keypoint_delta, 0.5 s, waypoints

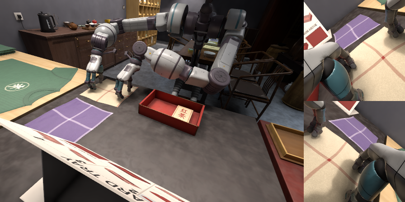R -303 428 773, 0 100 0, -22 0 -98, 62, tips 21 17 153, 30 99 154, 6 100 155. L -119 427 700, -1 100 0, 49 1 87, 62, tips 21 -17 153, 30 -99 154, 6 -99 154. Base. Camera 1271, 5 56 83, 100 -10 0

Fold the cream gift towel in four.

R500506500501501504499501496t500500501i500500500m500500500 L500507500t500501500i500500500m500500500 B500500500
